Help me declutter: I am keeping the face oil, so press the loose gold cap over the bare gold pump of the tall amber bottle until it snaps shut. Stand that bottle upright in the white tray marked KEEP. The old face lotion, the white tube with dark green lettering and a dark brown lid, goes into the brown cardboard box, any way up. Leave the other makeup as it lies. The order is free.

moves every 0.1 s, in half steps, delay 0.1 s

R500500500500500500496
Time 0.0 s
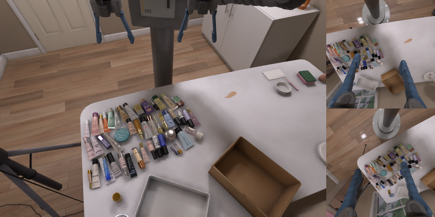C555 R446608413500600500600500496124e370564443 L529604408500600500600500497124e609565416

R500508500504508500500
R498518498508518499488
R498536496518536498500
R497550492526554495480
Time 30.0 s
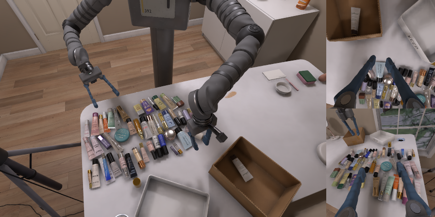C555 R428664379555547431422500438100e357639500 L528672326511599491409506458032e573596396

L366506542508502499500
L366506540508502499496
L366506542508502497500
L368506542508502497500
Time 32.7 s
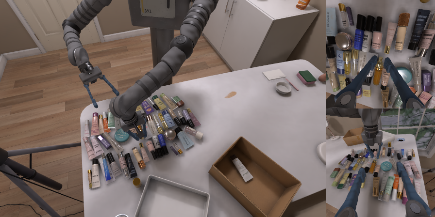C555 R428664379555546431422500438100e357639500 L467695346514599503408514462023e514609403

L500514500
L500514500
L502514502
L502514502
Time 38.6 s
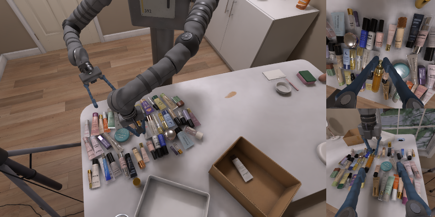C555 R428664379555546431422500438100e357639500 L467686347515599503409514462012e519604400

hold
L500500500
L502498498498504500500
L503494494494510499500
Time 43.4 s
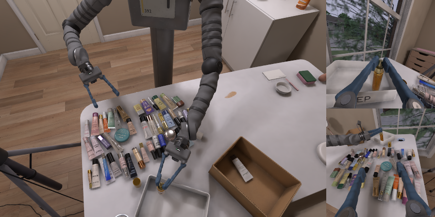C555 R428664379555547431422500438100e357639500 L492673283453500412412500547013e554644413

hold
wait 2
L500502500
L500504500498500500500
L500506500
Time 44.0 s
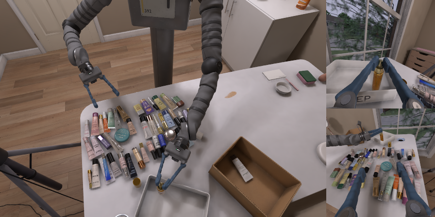C555 R428664379555546431422500438100e357639500 L492673283453500412412500547013e554643413

L500506500
L500506500
L500506500
L500506500
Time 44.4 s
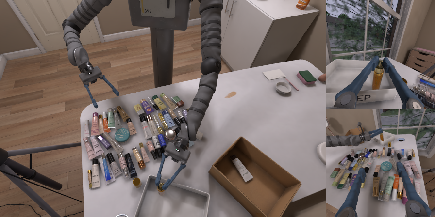C555 R428664379555546431422500438100e357639500 L492674283453499412412500547013e552643412

L500508500
L500500500
hold
hold
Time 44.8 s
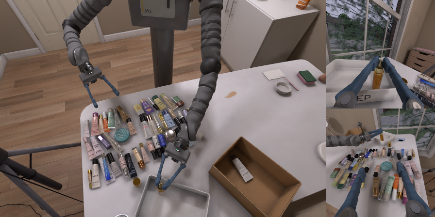C555 R428664379555546431422500438100e357639500 L491674283453499412412500547013e552643412

hold
hold
hold
L500500500500500500528
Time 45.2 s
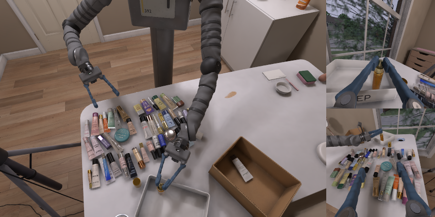C555 R428664379555546431422500438100e357639500 L492674283453499412412500547013e552643412

hold
hold
hold
hold
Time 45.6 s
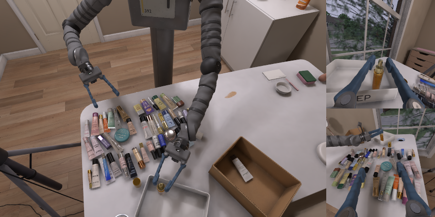C555 R428664379555546431422500438100e357639500 L492674283453499412412500547040e552643412

hold
hold
hold
hold
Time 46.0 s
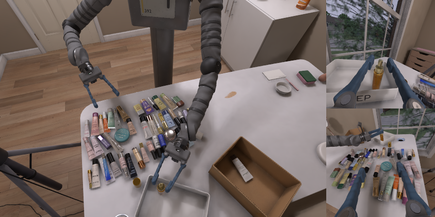C555 R428664379555546431422500438100e357639500 L491674283453499412412500547041e552643412

Le507492493
hold
Le512480486
Le512478484
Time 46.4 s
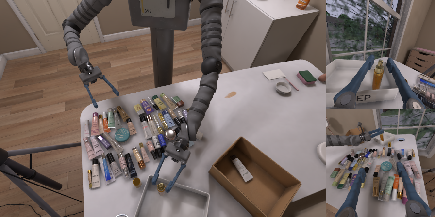C555 R428664379555546431422500438100e357639500 L492674283453499412412500547041e553642412

Le512476482
Le510476483
Le508476483
L502500504
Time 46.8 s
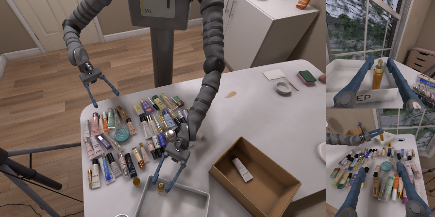C555 R428664379555546431422500438100e357639500 L492674283453499412412500547041e555638409

L510500517e538494499
L518496534
L529496557
L530492569504498500500
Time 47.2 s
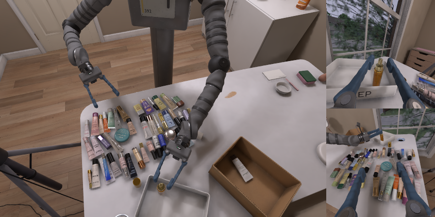C555 R428664379555546431422500438100e357639500 L493674287453499412412500547041e560637408

L516496565509496495500
L494498547515492492500
L469504528521490489500
L458510515527488487500
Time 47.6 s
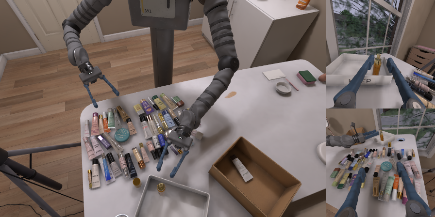C555 R428664379555546431422500438100e357639500 L495673297457506410410499544041e574642416

L449516508533488486500
L440522505536486484500
L434526504540484483500
L432528502542482485500
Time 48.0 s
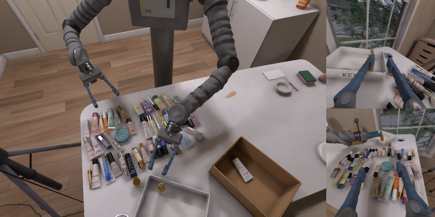C555 R428664379555547431422500438100e357639500 L485676298466528410406500535041e568635409

L434528500541482487500
L435532498535484488500
L437534492525490491500
L442536485516494496500
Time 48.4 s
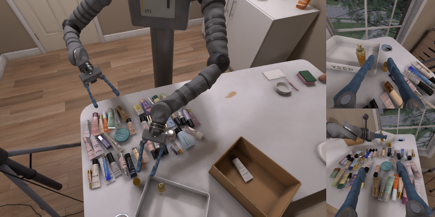C555 R428664379555547431422500438100e357639500 L475681297476546415404500527041e557630404

L454532483
L466524486
L481516492
L491508495
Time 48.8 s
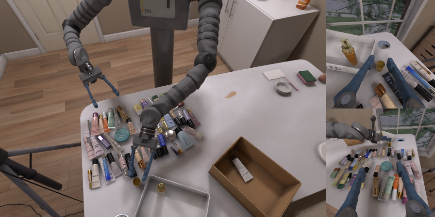C555 R428664379555547431422500438100e357639500 L468686295478550416403499525041e542628403

hold
hold
hold
hold
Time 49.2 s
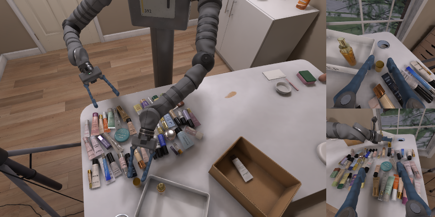C555 R428664379555546431422500438100e357639500 L467686294478550416403499525041e540628403

hold
L498510498
L498520496500500498500
L495534493
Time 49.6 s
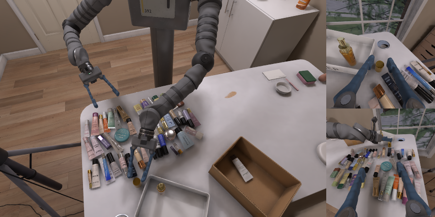C555 R428664379555547431422500438100e357639500 L467688294478550416403500525041e538628404

L495542489
L497546488
L497542490
L497532494
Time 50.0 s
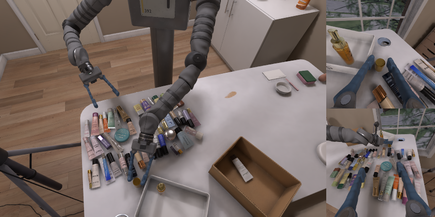C555 R428664379555547431422500438100e357639500 L466695292478550416403500526041e529630406

L500522496
L500512498
hold
hold
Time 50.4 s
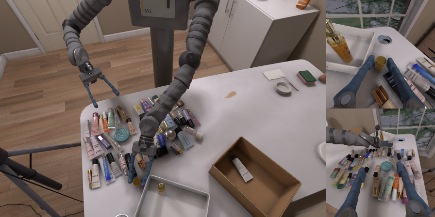C555 R428664379555546431422500438100e357639500 L466698292478550416403500526041e525630408

hold
L500500500500500500460
hold
hold
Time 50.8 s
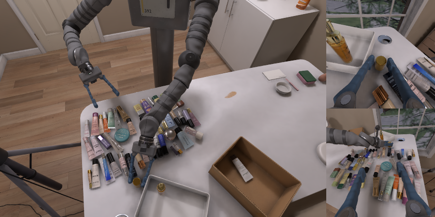C555 R428664379555546431422500438100e357639500 L466698292478550416403500526037e524630408

hold
hold
hold
hold
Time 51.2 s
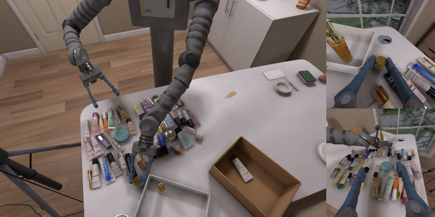C555 R428664379555546431422500438100e357639500 L466698292478550416403500525031e524630408

hold
R510504485 L500480498498502500500
R522508469498500498500 L502458498498504500500
R539514443496500497500 L506422497500508500500
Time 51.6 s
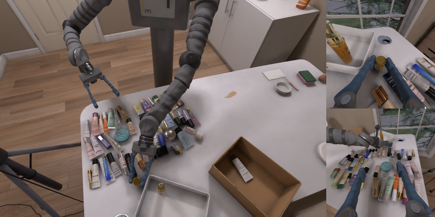C555 R429665377555546431422500438100e359640498 L466695292478550416403501526031e528629406

R551518423493498495500 L510394497500510500500
R560520412491498493500 L510376499502512500500
R563520408491498493500 L512374499502512500500
R563522408491500493500 L518382496502512500500
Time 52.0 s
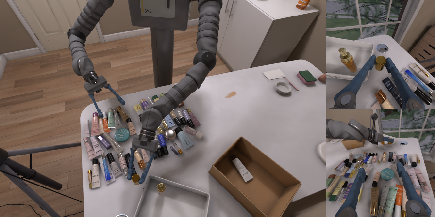C555 R437668365558542430423500437100e365646489 L467679291474550417405501531031e540625402

R565522405491500495500 L529396492500514500500
R565522405491500495500 L552416484500514502500
R565522405491500493500 L574438477500514502500
R563522406491500493500 L595464468500512500500
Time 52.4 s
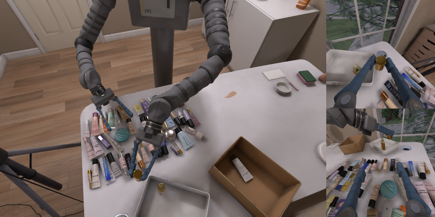C555 R448671349560536429423500436100e378652475 L473662290468550420407501538031e553616397

R563522408491500493500 L605486465500512500500
R563522406491500495500 L587508471
R563522406491500495500 L562524480500506500500
R563524406491500495500 L531528490
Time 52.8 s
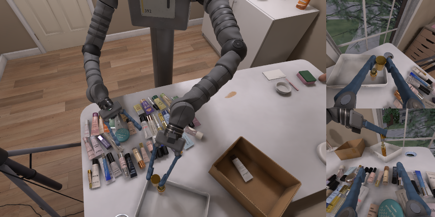C555 R459675333562530428424500435100e391654462 L489660284463550422410500543031e566610397

R561524406491502493500 L513526494
R560524410493502493500
R554522415493502495500
R544518432496500497500
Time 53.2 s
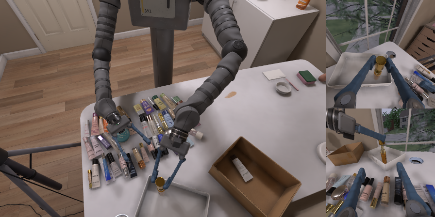C555 R470679318564524427424500434100e409652448 L491664283462550422410501544031e567611397

R533512454496500498500
R519508476498502498500
R509504489
hold
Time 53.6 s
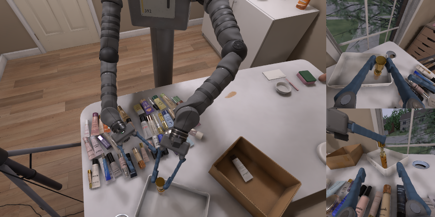C555 R475680310564521426425500434100e423646439 L491664283462550422410501544031e567611397

hold
hold
hold
hold
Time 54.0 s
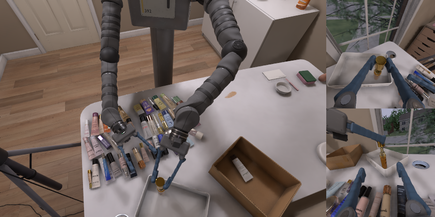C555 R475681310564521426424500435100e424645438 L491664283462550422410501544031e567611397

L502504500
L502508500
L502514500
L500520502
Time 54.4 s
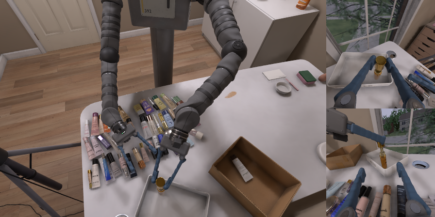C555 R475681310564521426424500435100e424646438 L492665283462550422410501544031e567611397

L500526502
L500528500
L500524500
L500518500
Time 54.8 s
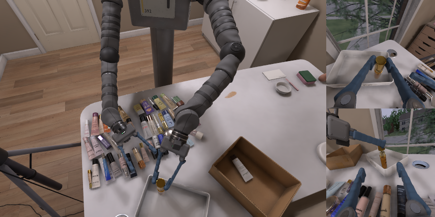C555 R475681310564521426424500435100e424646438 L492669284462550422410501544031e566614398

hold
hold
hold
hold
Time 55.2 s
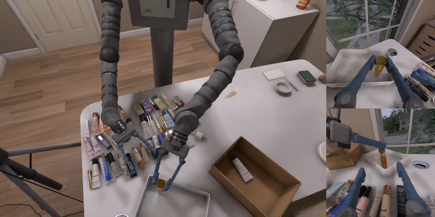C555 R475681310564521426424500435100e424646438 L492671284462550422410501544031e565615398

hold
hold
hold
hold
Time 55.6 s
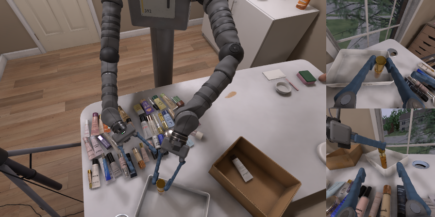C555 R475681310564521426424500435100e424646438 L492671284462550422410501544031e565615398

L500502500
hold
L498504500
hold
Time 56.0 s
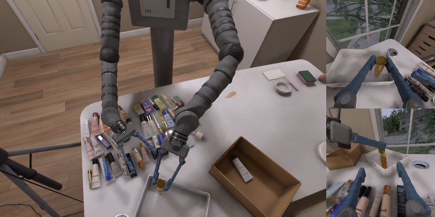C555 R475681310564521426424500435100e424646438 L492671284462550422410501544031e565615398

L500502500
L500502500
L500504500
L500504500
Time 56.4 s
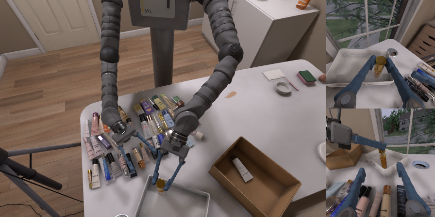C555 R475681310564521426424500435100e424646438 L492671284462550422410501544031e565615398

L500504500
L500504500
L500506500
L500508500
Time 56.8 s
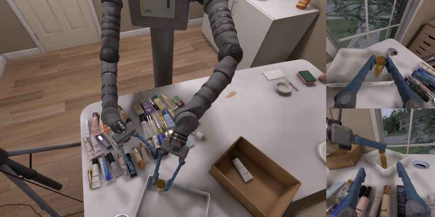C555 R475681310564521426424500435100e424646438 L492672284462550422410501544031e565616398

L500508500
L500510500
L500510500
hold
